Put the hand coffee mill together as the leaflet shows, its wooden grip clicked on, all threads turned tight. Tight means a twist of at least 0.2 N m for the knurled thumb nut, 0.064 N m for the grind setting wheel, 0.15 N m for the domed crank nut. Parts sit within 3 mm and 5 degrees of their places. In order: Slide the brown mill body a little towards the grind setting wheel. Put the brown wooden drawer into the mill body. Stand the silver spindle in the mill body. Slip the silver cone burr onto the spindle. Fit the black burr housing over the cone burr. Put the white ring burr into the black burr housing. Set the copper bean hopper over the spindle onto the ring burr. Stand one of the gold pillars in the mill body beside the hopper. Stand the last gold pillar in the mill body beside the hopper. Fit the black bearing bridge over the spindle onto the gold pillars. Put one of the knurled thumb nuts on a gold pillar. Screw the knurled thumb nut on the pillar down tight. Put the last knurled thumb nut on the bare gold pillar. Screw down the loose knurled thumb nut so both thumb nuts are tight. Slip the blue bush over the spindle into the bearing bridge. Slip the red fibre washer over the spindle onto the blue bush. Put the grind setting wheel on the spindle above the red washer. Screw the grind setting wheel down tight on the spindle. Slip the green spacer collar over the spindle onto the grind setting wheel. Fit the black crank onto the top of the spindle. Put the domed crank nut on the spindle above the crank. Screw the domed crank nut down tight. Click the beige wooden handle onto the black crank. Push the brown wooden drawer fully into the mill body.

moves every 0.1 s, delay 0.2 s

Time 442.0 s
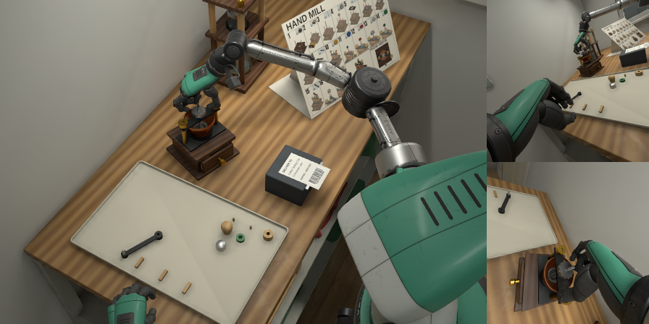C551 R467747493500600501409501458027t516518607i516576608m506543574r490540566l479539560e563715475 L447759364514584553521550416016t515468624i521438625m504438625r487437622l472435609e501755263

R500500498500482501500
Rt501504500i501495500
Rt500498500i501495500
Rt500496500i501495500
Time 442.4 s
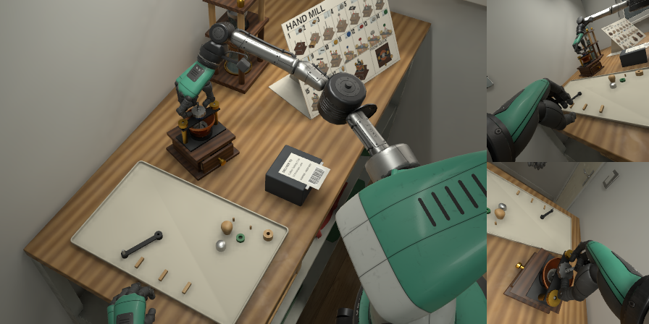C551 R466747493498600501426499433021t516522607i517572608m506543574r490540566l479539560e553715471 L447759364514584553521550416016t515468624i521438625m504438625r487437622l472435609e500755263

Ri500495500
Rt500499500i500499500
Rt500503499i500498499m500500499r500500499l500500499
Rt500505499i500497498m500500497r500500498l500500498
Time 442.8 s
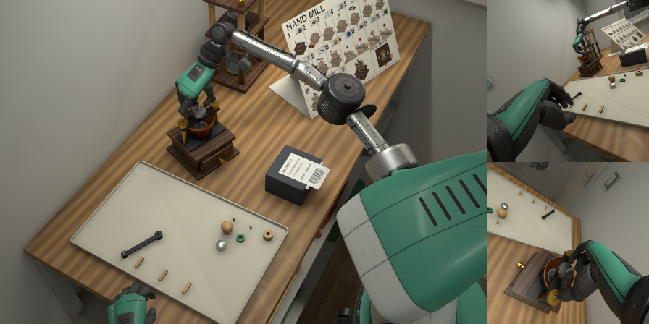C551 R466747493498600501426499433021t516519607i517566608m506543574r490540566l479539560e553715471 L447759364514584553521550416016t515468624i521438625m504438625r487437622l472435609e501755263

Rr500500497l501500497
Rt501505499i501494498m500500497r500500497
Ri501493498m500500497r500500497l501501497
R500500501500505500500t500505498i501492497m500500497r500500497
